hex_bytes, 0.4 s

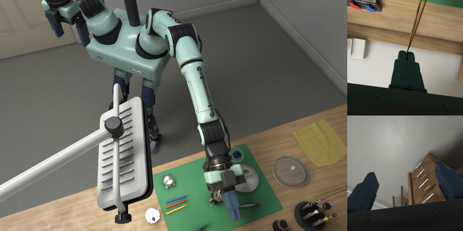R -324 558 690, 0 100 0, 90 0 -43, 94. L 160 724 182, 25 41 -88, 96 0 28, 1. Camera 828, 0 82 57, 100 0 0

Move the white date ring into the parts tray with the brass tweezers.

80080080080080080000083293D7C7800800800FFF
